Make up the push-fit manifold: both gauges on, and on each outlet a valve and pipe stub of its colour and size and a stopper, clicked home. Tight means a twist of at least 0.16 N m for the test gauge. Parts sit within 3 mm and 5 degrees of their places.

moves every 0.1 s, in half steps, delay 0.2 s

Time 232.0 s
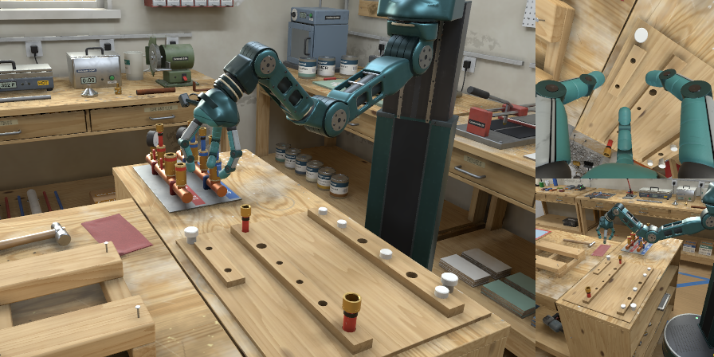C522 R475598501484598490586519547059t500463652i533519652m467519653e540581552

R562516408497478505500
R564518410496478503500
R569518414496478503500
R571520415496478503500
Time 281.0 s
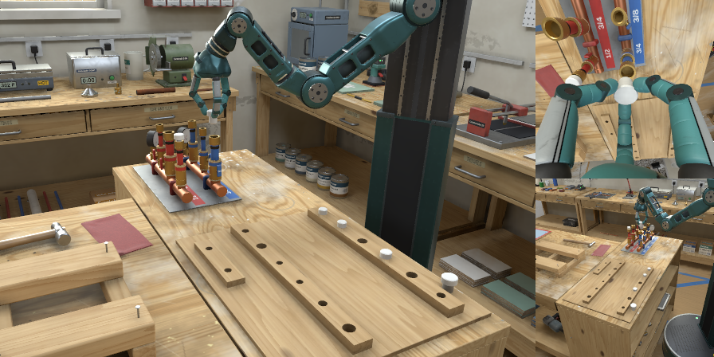C522 R468589586499600500598501481025t500482651i518510651m480511651e535574593

Ri459480465m541479466
Ri459480465m541479466
R500504500i459480465m541479466
R500516498500500498500i459480465m541479466
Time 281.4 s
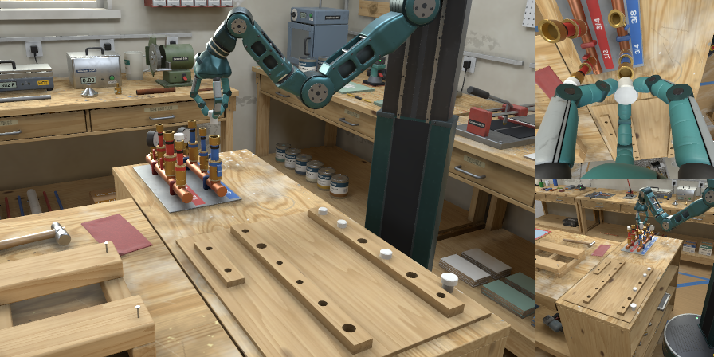C522 R468589587500600500598500481025t500482651i518510651m480511651e535574593

R499528496499500496500i459480465m541479466
R499532496499500496500i459480465m541479466
R502528498t500530481i459480465m542479466
R500522500i458480465m542479466
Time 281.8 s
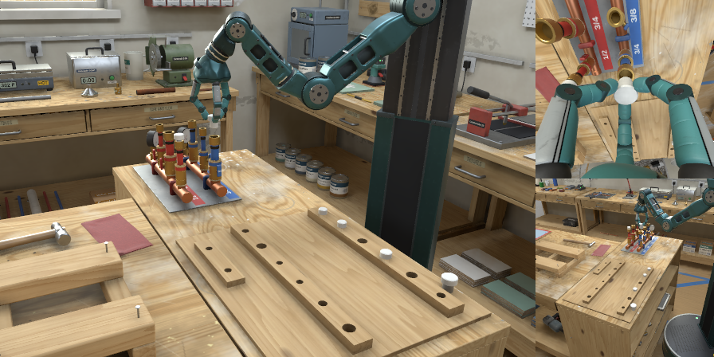C522 R468593586502600500598498481025t500482651i518510651m480511651e536575594

R500518500i458480465m542479466
R500516500i458480465m542479466
R500518500i458480465m542479466
R500522500i458480465m542479466
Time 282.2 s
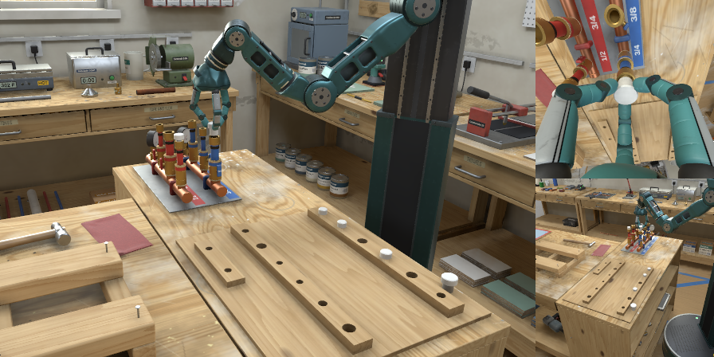C522 R468597586503600499598497481025t500482651i518510651m480511651e537577594

R502524500i458480465m542479466
R500526500i458480465m542479466
R500528500i458480465m542479466
R502538500i458480465m542479466
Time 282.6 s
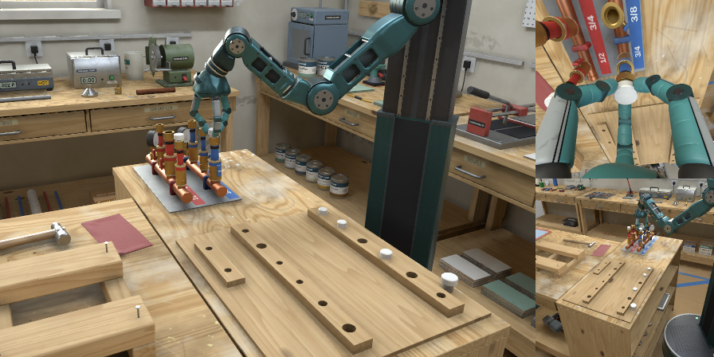C522 R468602586502600499598498481025t500482651i518510651m480511651e539578594

R502544500t500532479i461477467m540477468
R500544500
R498534500
R498520500
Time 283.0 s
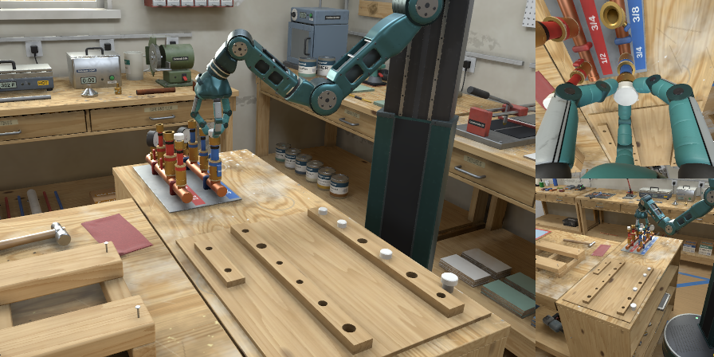C522 R468603586500600499598500481024t500482651i518510651m480511651e540579594

R498506500
R498498500
R498494500
hold
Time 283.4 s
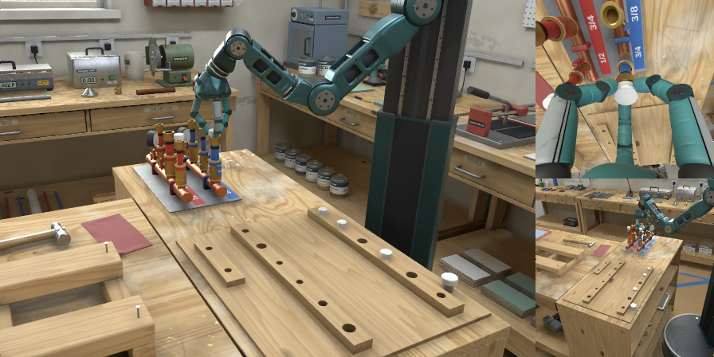C522 R468602586502600499598498481024t500482651i518510651m480512651e539579594

hold
R500498500t500519490i475486484m525486485
R500500500t500502499i497498499m503498499
Rt500499500i501500500m499500500
R500502500t500499500
Rt500499500i501500500m499501500
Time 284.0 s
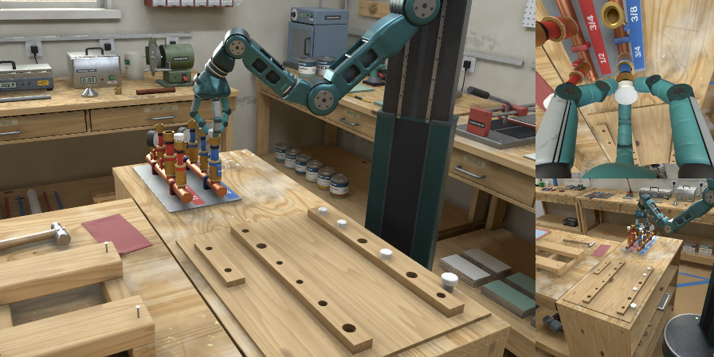C522 R468602586502600499598498481026t500481651i518511652m479512651e539579594

R500500500t500498500i501501500m499501500
R500486500t500490500i507504500m493504500
R499468496t500483500i514508500m486508500
R503460475500494500500i512507500m489506500
R507464449502488500500t500491501m495503501
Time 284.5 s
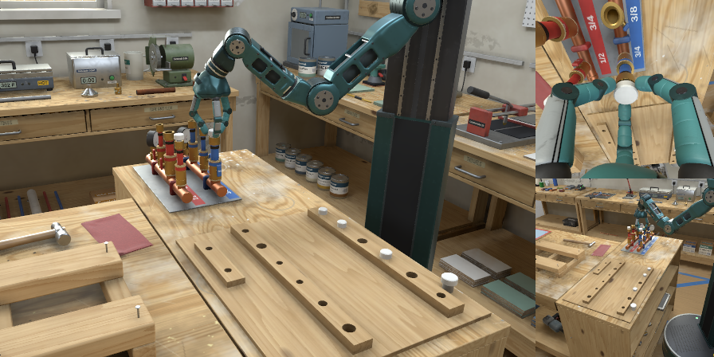C522 R468601586502600499598497481034t500477652i522512652m476514652e539578594

R513480417502480500500
R520494396500476500500
R526504387500472500500
R531508389500472500500
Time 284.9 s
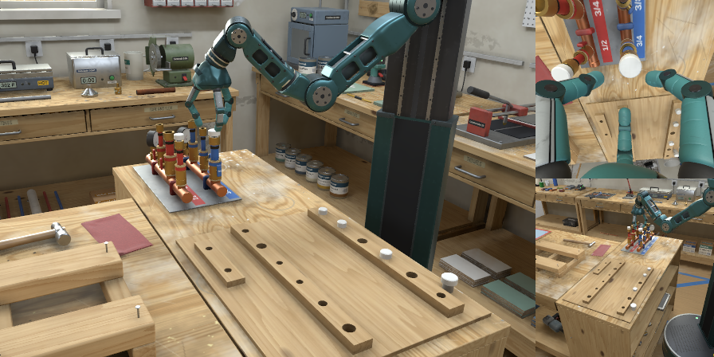C522 R469594577502600500599498488060t500462652i533519652m466519653e537575589

R535512390500472500500
R539514393500472500500
R546516395500472502500
R550516396498474502500
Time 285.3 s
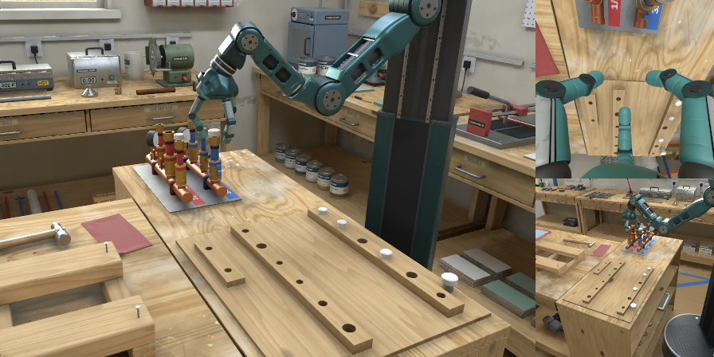C522 R476596554502600501600498508060t500462653i534519652m467519653e541575578

R554518399498474500500
R559518403500474500500
R563518406500472500500
R566518408498472500500
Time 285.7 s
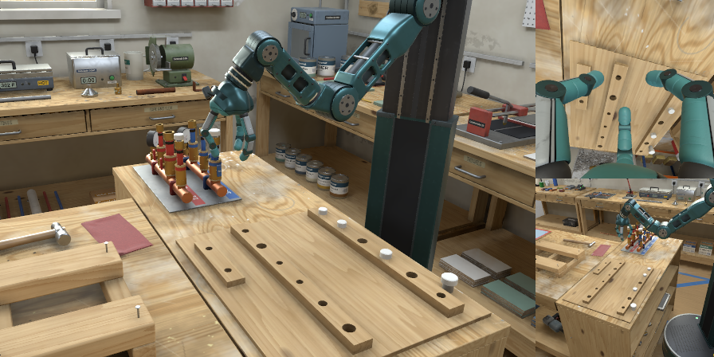C522 R486599533501600502596499527060t500462653i534519652m467519653e548576569

R570520411498474500500
R575522415498474500500
R580520420500474500500
R584520421500472500500
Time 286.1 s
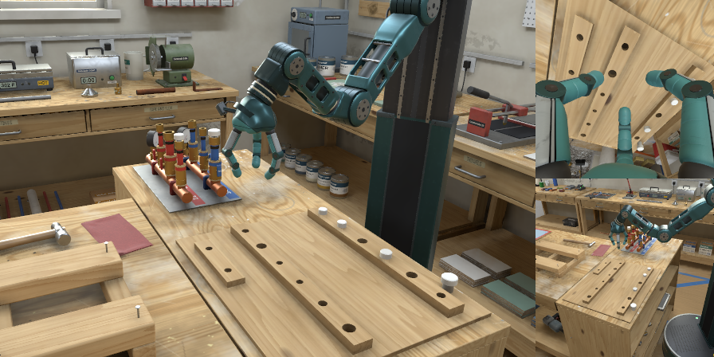C522 R500603514500600502589499545060t500462653i534519652m467519653e555577562

R586522425500474500500
R589522431498474500500
R592522434498474500500
R594522438498474500500
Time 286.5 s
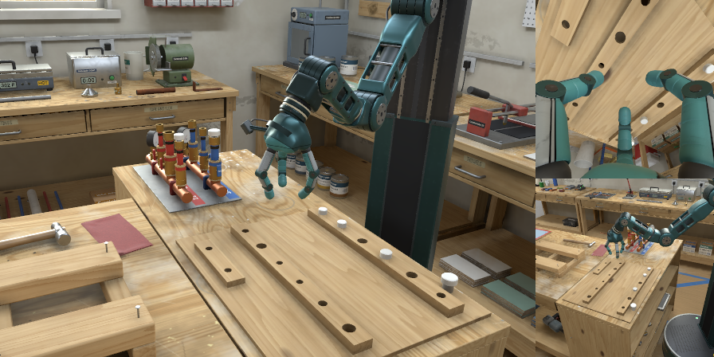C522 R517607498500600502579499561060t500462653i534519652m467519653e564579556

R597522444500474498500
R600524448500474498500
R600524451498474500500
R603524457498474500500
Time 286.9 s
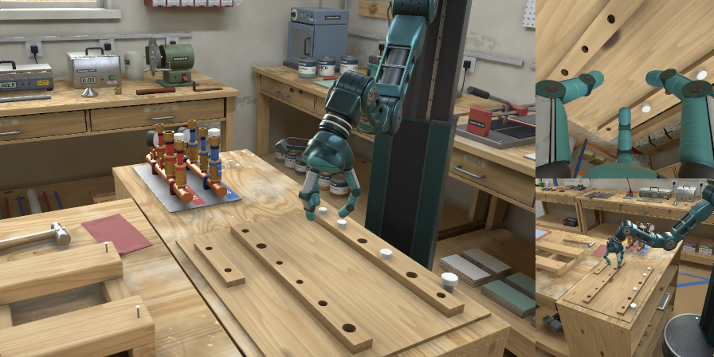C522 R536612485499600502566499575060t500462653i534519652m467519653e574580552

R606524463498474498500
R608524466500474498500
R609526470500474498500
R610528476498476500500
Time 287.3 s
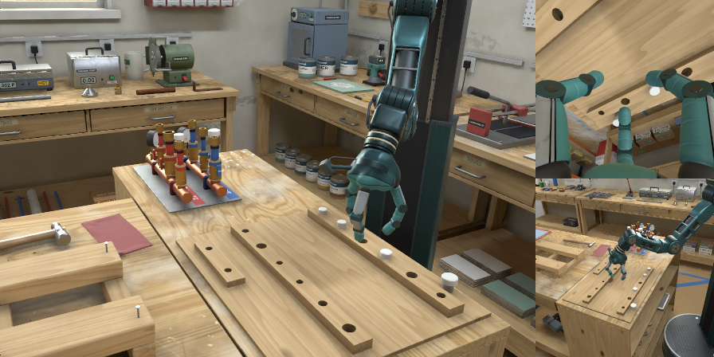C522 R558617476499600501551500586060t500462653i534519652m467519653e584582551

R607528483498476500500
R601526488500478498500
R586522492500480498500
R568520494500484498500
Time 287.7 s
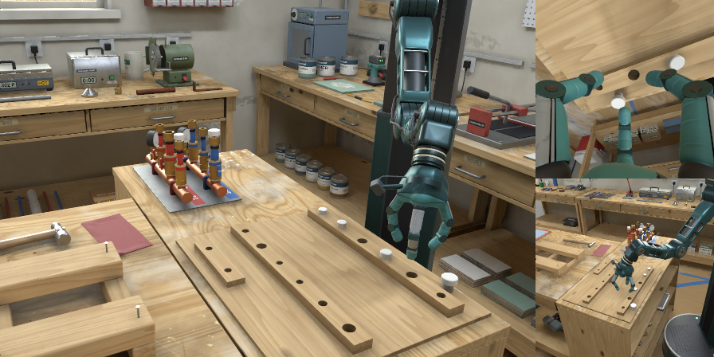C522 R580623471499600500535500594060t500462653i534519652m467519653e593583551

R544514498498490498500
R526510500500494498500
R512506500
R504502499500498500500
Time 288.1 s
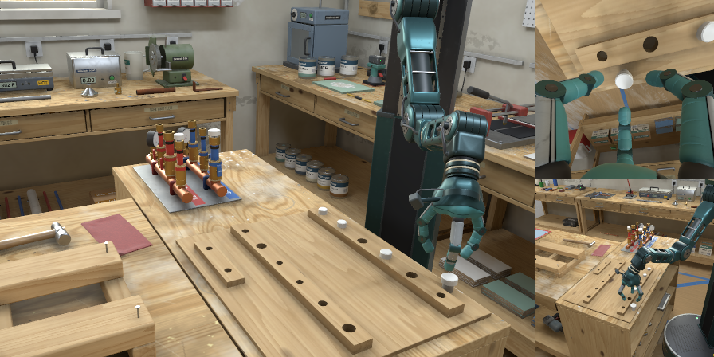C522 R595627470500600500524500597060t500462653i534519652m467519653e599584551

hold
hold
R500518502t500503500i498499501m503498500
R503536504t500505500i496498501m505497500
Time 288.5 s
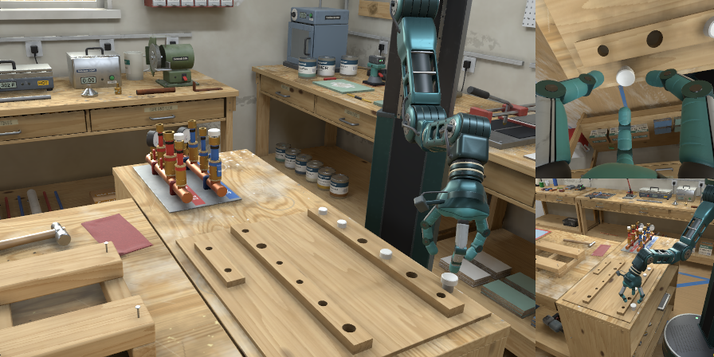C522 R596628470500600500522500597060t500462653i534519652m467519653e600584552

R503548504t500505500i496498500
R502544502t500505500i495497500m505497500
R502536502t500505500i495497500m505497500
R500526502t500505500m505497500
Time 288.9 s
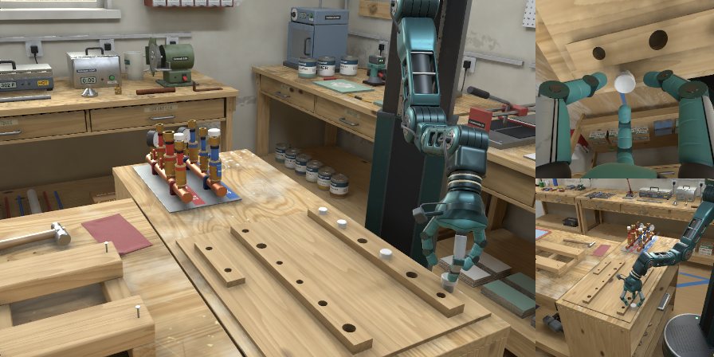C522 R597635471500600500523500597051t500466653i530518653m471517653e600585553

R500514500t500505500i495497500m505497500
R498506500t500505500i495497500m505497500
R500502500t500505500i495497500m505497500
Rt500505500i495497500m505497500
